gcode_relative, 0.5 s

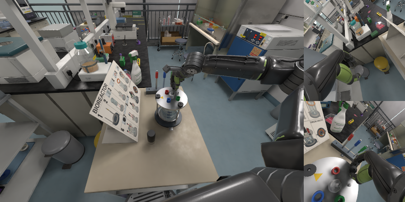R 542 -273 187, 0 0 -100, 99 -13 0, 17, tips 12 32 123, 25 62 125, 8 65 126, -10 41 57, -22 42 51. L 424 386 425, 0 1 -100, -100 0 0, 32, tips 15 -23 124, 21 -71 125, 4 -70 125, -12 -71 121, -27 -72 109. Base. Head -15 46. Camera 102 -20 582, 67 -18 -72, -26 -97 0

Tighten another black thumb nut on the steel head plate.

T1 G91 G1 X0.3 Y0.2 Z0.3 A-0.2 B-0.3 C-14.4 S2.3
T1 M100 (thumb) 2.8 1.2 -1.1
T1 M100 (index) -0.1 1.6 1.1
T1 M100 (middle) -0.8 -1.1 -0.5
T1 M100 (ring) 0.4 1.7 -0.8
T2 G91 G1 X0.1 Y0.9 Z-0.3 A0.0 B0.0 C0.0 S32.0
